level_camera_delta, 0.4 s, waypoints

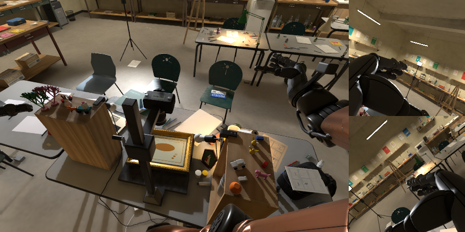R 250 219 419, -68 -1 73, 73 2 68, 81, tips 13 -10 103, 18 89 104, 3 90 105, -11 90 102. L -268 156 216, 54 10 83, 76 38 -54, 81, tips 13 10 103, 18 -89 104, 3 -89 105, -11 -90 102. Camera 1893, 0 71 70, 100 0 0

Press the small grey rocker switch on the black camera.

R500500500500500500459t546584467i505530479m500532487r496527484 L500500500
